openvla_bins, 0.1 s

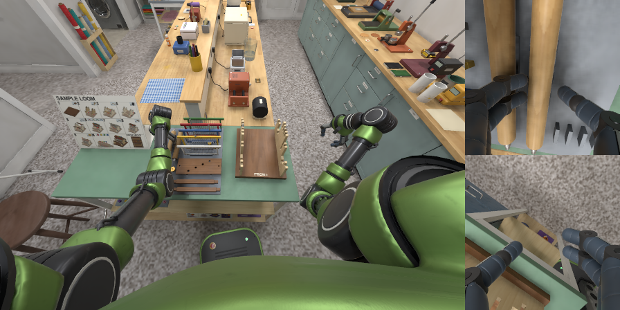R 470 -80 756, 9 38 92, 64 69 -34, 46, tips 0 -32 146, 12 31 147, -12 31 147. L -375 -70 914, 10 52 85, -99 5 9, 35, tips 0 27 145, 12 -26 147, -12 -25 146. Base. Camera 779, 0 -52 -85

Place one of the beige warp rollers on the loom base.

128 128 128 128 128 128 94 128 128 128 128 128 128 128 128 128 128 128 128 128 128 128 71 128 128 128 128 128 128 128 128 128 128 128 128
